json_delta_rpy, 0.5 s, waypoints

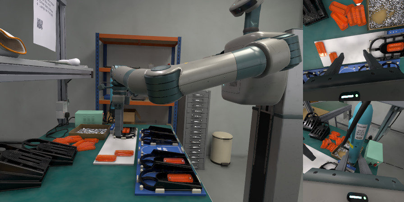R 708 -195 163, 76 28 -59, 35 -94 0, 36. L 642 42 76, -1 0 -100, 1 -100 0, 79. Base. Camera 531 885 328, -4 -99 -13, -100 3 4

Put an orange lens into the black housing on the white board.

{"right": {"position": {"x": -21.4, "y": 17.5, "z": 15.5}, "rotation": {"roll": 0.0, "pitch": -0.3, "yaw": 0.0}, "grip": 0.20}, "left": {"position": {"x": -0.2, "y": 0.1, "z": 0.2}}, "base": {"forward": -0.1, "left": 0.0, "turn_left": 0.0}}
